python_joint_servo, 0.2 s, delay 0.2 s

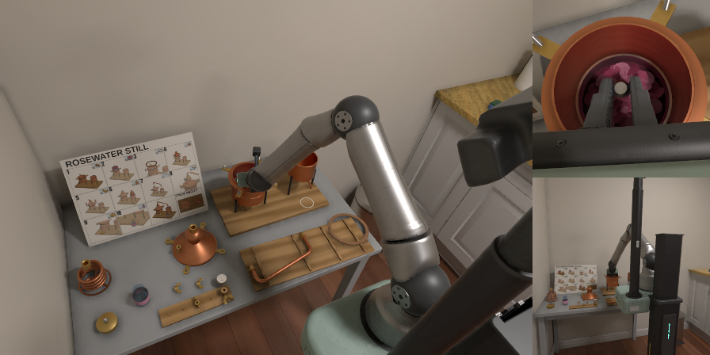R joints -2 49 20 107 -121 36 -44, 665 121 156, 69 -14 -71, -21 -98 0, 17. Torso joints 576. Base. Camera -132 495 1038, 62 -35 -70, -41 -91 9
arm.servo_j([-0.042, 0.849, 0.345, 1.871, -2.119, 0.620, -0.767])
arm.gripper.move(0.017)
torso.move(0.576)
base.move(0.000, 0.000, 0.000)

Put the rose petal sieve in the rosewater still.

arm.servo_j([-0.042, 0.851, 0.345, 1.872, -2.122, 0.621, -0.764])
arm.gripper.move(0.032)
